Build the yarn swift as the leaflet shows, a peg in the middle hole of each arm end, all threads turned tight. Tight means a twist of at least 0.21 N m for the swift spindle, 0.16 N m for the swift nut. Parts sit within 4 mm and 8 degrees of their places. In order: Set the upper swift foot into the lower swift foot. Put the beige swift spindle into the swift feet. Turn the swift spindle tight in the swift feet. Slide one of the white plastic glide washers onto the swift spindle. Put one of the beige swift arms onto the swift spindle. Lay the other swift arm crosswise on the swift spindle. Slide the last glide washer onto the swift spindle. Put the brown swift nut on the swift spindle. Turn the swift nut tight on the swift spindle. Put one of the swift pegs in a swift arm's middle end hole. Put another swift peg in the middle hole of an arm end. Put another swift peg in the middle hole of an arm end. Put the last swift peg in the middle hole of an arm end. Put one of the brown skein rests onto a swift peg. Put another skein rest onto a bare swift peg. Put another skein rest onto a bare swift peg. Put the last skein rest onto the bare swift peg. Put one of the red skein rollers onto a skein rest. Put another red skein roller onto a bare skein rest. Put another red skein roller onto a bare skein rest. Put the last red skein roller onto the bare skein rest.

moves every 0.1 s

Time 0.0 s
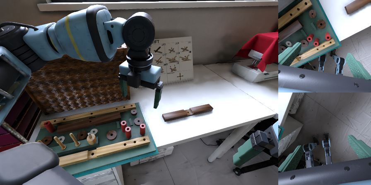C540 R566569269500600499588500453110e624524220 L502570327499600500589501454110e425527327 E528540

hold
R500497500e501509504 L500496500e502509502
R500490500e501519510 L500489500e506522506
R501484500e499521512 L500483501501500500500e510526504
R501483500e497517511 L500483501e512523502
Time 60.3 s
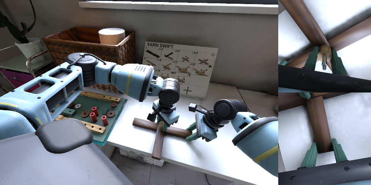C541 R557626321466594510527500596035e591571240 L528621330500600500451499587030e453553342 E539541

L501501499500513500500
L501501499499510499500e501498500
hold
hold
L501501499499508499500
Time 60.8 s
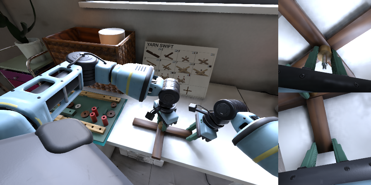C541 R557626321466594510527500596035e591571240 L528621330499600500461499592030e453552343 E539541

L501501499500514499500
L501501499500511500500
hold
hold
L501500499499508499500
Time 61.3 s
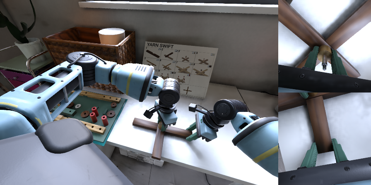C541 R557626321466594510527500596035e591571240 L528621330499600501473499596030e453552343 E539541

L501500499499513499500
L501500499499510500500
hold
L502500499500502499500
hold
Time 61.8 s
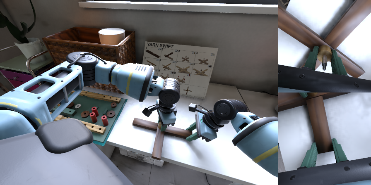C541 R557626321466594510527500596035e591571240 L528621330499600500485499599030e453552343 E539541

hold
L501500499499507499500
L501500499499513499500
L501500499500510500500
hold
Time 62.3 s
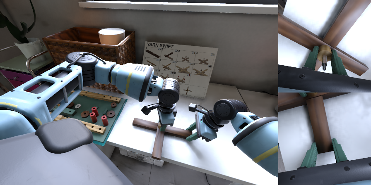C541 R557626321466594510527500596035e591571240 L528621330500600501496499600031e453552343 E539541

hold
L501500499499501500512
hold
hold
hold
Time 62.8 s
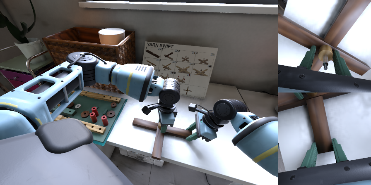C541 R557626321466594510527500596035e591571240 L528621330499600500497500600042e453552343 E539541

L500500501500489500500
L500501501500468500500e500500500
L500501501500453500500
L500500500500448500500e499500500
L500500500500448500500
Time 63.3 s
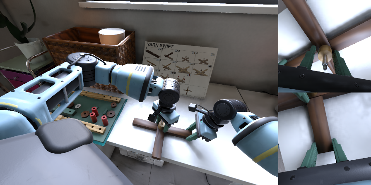C541 R557626321466594510527500596035e591571240 L528622330500600500440500580042e453553343 E539541

L500500500500448500500
L500500500499449501500
L500500500499449501500e501501500
L500500500500449500500
L500500500500448500500
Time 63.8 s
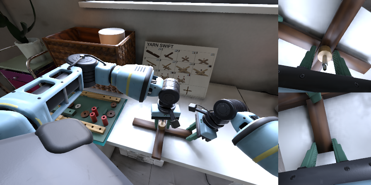C541 R557626321466594510527500596035e591571240 L528621330500600500400500495042e452554342 E539541

L500500501500448501500e499501500
L500501501500449501500
L501500500500449500500
L500501500499448500500
L500500500499449500500e499501500
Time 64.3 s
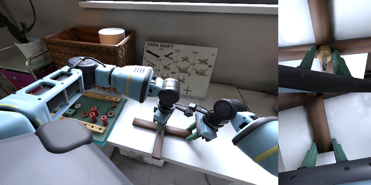C541 R557626321466594510527500596035e591571240 L528621330500600500449500414042e452557342 E539541

L500500500500448501500
L500500500500460501500
L500501500500481500500
hold
hold
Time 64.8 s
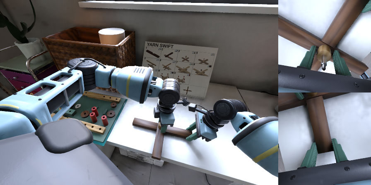C541 R557626321466594510527500596035e591571240 L528621330500600500503500400042e452557342 E539541

L500500500500501500460
L500500500500500500460
L500500501500500500460
L500500500
hold
hold
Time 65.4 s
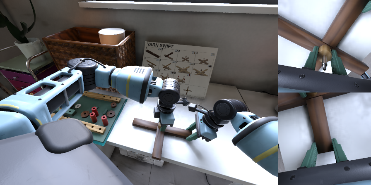C541 R557626321466594510527500596035e591571240 L528621330500600500503500400030e452557342 E539541

L500500500500507500500
L500500500500512500500
L500500499499510500500
hold
L501500499
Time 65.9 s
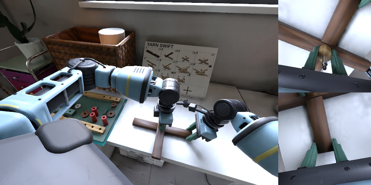C541 R557626321466594510527500596035e591571240 L528621330500600500492500400030e452557342 E539541

hold
L501500499500503500500
L501500499500508500500
L501500499500513499500
L500500499499510499500
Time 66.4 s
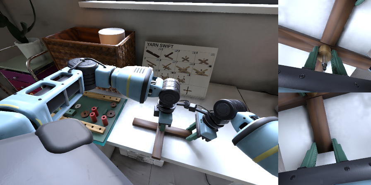C541 R556626321466594510527500596035e591571240 L528621330500600501482501402031e452557342 E539541

hold
hold
L500500499500508500500
L500500499500513500500
L500500499500510500500
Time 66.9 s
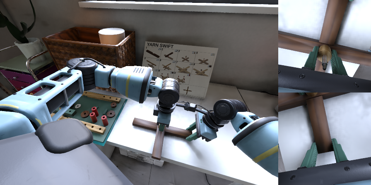C541 R557626321466594510527500596035e591571240 L528621330500600500471500404031e452557342 E539541

hold
hold
L501500499500509500500e503497500
L501500499500514500500
L500500499500510500500
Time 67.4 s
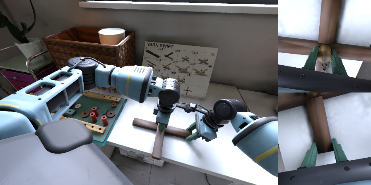C541 R557626321466594510527500596035e591571240 L529621330500600500460500408031e452556342 E539541

hold
hold
L500500500500508500500
L500500500500514500500
L500500500500510500500
